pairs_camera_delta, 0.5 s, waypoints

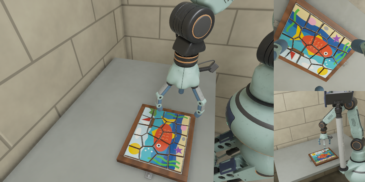R 134 38 546, 5 77 64, -28 63 -73, 110, tips 0 -63 147, 55 31 146, -55 32 147. Base. Camera 580, -5 -77 -64

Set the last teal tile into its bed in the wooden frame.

done
